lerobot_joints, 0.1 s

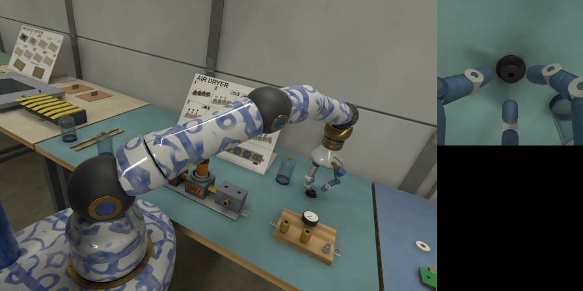R joints 37 62 15 44 -13 75 -116, 601 -333 46, 1 0 -100, 0 100 0, 40, tips 0 -28 147, 24 14 147, -24 14 147. Torso joints 508. Base. Camera -152 -301 510, 80 36 -48, 47 -87 13
{"j1.pos": 37.1, "j2.pos": 61.8, "j3.pos": 14.7, "j4.pos": 44.2, "j5.pos": -13.1, "j6.pos": 74.9, "j7.pos": -116.5, "grip.pos": 28, "thumb_x.pos": 0.0, "thumb_y.pos": -28.1, "thumb_z.pos": 146.8, "index_x.pos": 24.2, "index_y.pos": 13.6, "index_z.pos": 146.8, "middle_x.pos": -23.9, "middle_y.pos": 13.7, "middle_z.pos": 146.5, "t1.pos": 507.8, "forward.pos": 0.0, "left.pos": 0.0, "turn_left.pos": 0.0}

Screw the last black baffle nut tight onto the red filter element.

{"j1.pos": 37.3, "j2.pos": 62.6, "j3.pos": 14.5, "j4.pos": 46.3, "j5.pos": -13.2, "j6.pos": 72.0, "j7.pos": -116.2, "grip.pos": 28, "thumb_x.pos": 0.0, "thumb_y.pos": -28.4, "thumb_z.pos": 146.9, "index_x.pos": 24.5, "index_y.pos": 13.7, "index_z.pos": 146.9, "middle_x.pos": -24.0, "middle_y.pos": 14.4, "middle_z.pos": 146.9, "t1.pos": 507.9, "forward.pos": 0.0, "left.pos": -0.2, "turn_left.pos": 0.0}
